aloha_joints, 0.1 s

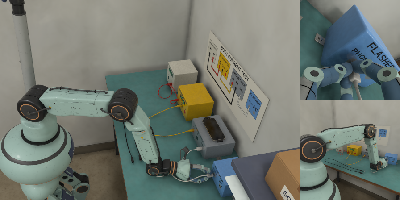R joints 24 69 88 -8 -67 75, 673 -289 43, 95 -29 -13, -23 -91 34, 1, tips 0 -4 144, 8 6 147, -12 0 146. Torso joints 291. Base. Camera 220 -968 1119, 19 74 -65, 97 -23 2
[0.420, 1.207, 1.543, -0.139, -1.169, 1.308, 0.01, 0.000, -0.004, 0.144, 0.008, 0.006, 0.147, -0.012, 0.000, 0.146, 0.291, 0.000, 0.000, 0.000]

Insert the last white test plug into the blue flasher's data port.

[0.418, 1.214, 1.524, -0.138, -1.154, 1.310, 0.00, 0.000, 0.001, 0.141, -0.004, -0.004, 0.139, 0.004, -0.003, 0.139, 0.291, 0.000, 0.000, 0.000]
